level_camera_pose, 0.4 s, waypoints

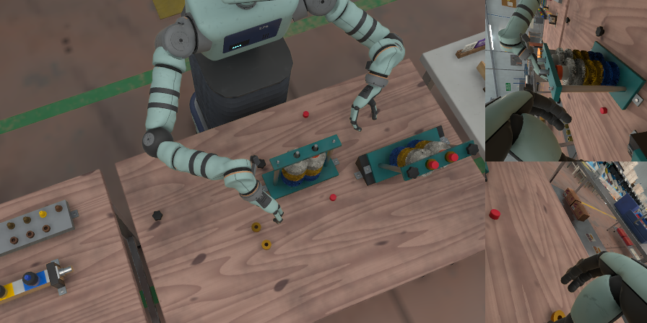R 56 1409 439, 1 100 1, 79 0 -61, 52, tips 13 7 105, 18 72 105, 3 71 105. L 347 1334 690, 28 81 -51, 83 6 55, 51, tips 12 -8 104, 18 -71 105, 3 -72 105. Base. Camera 1525, -1 92 39, 100 1 0
R514852360501600501579500439052t500500500i500500500m500500500 L587833423528581449583506555051t500500500i500500500m500500500 B500500500

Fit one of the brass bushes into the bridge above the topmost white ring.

R505869354500600500588500452052t501500500m500501499 Li500499500m500499500
